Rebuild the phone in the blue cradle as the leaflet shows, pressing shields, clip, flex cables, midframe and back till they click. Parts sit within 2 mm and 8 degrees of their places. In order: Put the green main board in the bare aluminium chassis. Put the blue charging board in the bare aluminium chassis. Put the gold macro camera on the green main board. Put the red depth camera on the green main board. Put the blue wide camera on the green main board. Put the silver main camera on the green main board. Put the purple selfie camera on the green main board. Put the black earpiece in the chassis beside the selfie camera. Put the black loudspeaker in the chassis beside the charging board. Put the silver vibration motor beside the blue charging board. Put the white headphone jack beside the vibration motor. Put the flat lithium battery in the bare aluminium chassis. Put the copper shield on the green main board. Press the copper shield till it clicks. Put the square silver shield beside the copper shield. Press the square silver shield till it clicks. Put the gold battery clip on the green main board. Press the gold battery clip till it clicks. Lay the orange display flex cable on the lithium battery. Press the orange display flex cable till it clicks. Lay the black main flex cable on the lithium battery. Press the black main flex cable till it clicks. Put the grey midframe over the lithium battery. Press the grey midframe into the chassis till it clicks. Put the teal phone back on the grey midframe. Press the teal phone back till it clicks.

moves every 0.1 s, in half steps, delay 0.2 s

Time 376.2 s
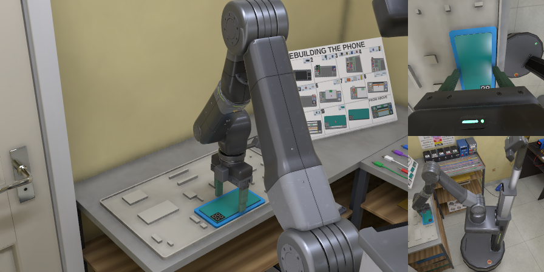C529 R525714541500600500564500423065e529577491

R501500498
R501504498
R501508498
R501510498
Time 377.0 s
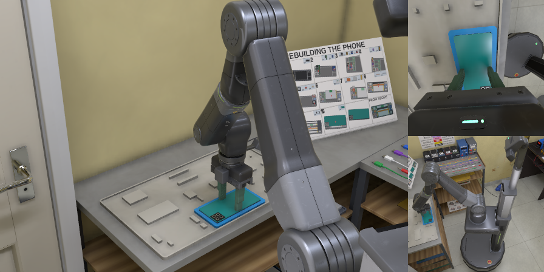C529 R525715540500600500564500423053e529578492

R501528498
hold
hold
hold
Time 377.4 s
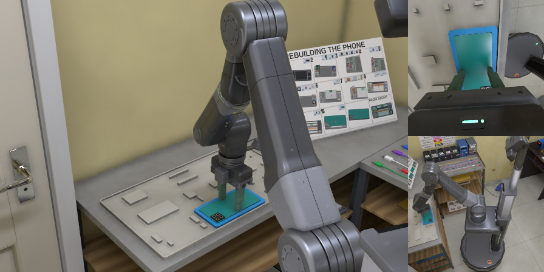C529 R525715540500600500564500424053e529578492

R501512498
R501498498
R501488498
R501478496
R505470493
R508464490502500501540
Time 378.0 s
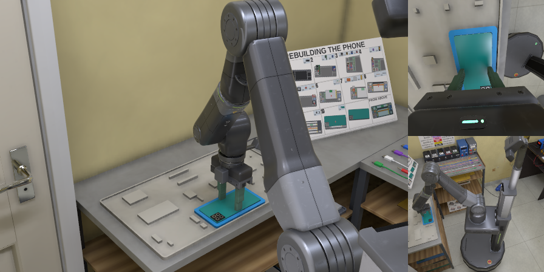C529 R525714541500600500564500423053e530577490

R515440484502500501540
R520414476500500500540
R522402470500500500540
R521408474500500500526
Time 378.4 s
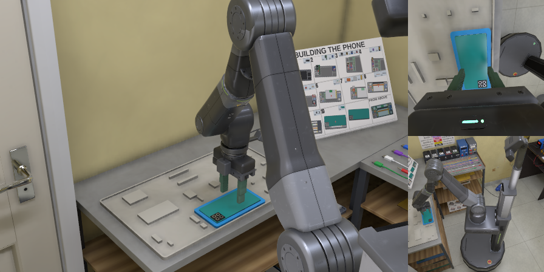C529 R527703538500600501564500423064e535569480

R516432480
R509458487
R505482493
hold
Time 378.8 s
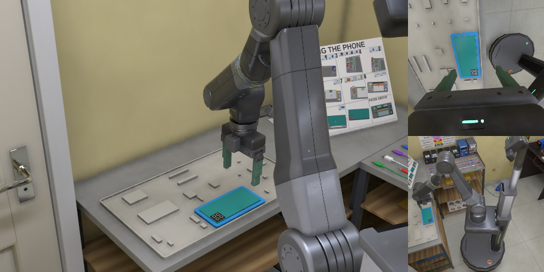C529 R531686533500600501564501423093e541561467

hold
hold
hold
hold
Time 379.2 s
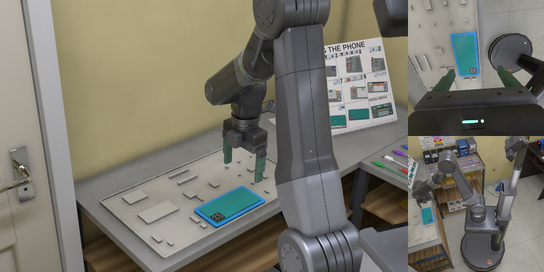C529 R531684533500600500564500423100e541561467

hold
hold
hold
hold
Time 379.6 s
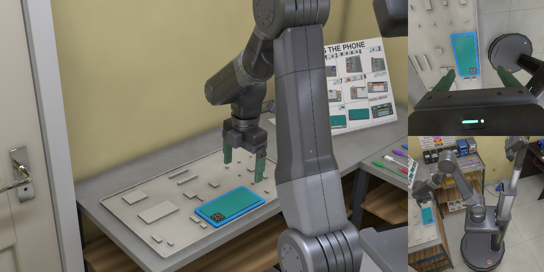C529 R531685533500600500564500423100e541561467

hold
hold
hold
hold
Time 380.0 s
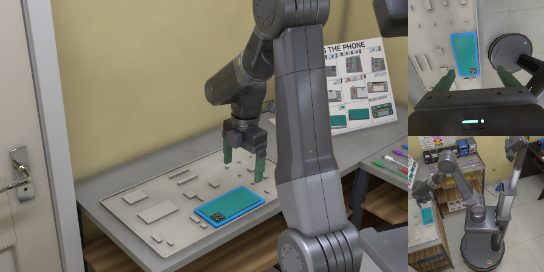C529 R531685533500600500564500423100e541561467

done
